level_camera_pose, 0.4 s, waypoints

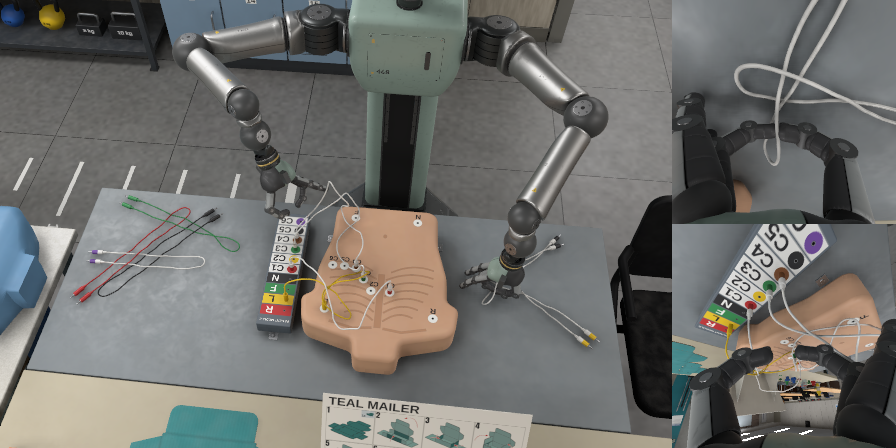R -137 1390 1067, 36 87 -35, 72 -2 69, 22, tips 0 -21 129, 23 102 129, 0 19 130, -23 100 131. L 398 1564 914, -8 100 -3, 88 6 -47, 0, tips 0 2 126, 23 -90 139, 0 -13 127, -23 -88 140. Base. Camera 1571, -2 81 59, 100 2 0
R466848517536587465572498569022t500500500i500500500m500500500r500500500 L600891479492600497588506453000t500500500i500500500m500500500r500500500 B500500500

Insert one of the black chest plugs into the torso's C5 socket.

Rr500503497 L600877479493600497588505453000t500492495i500505504m500514493r500510505
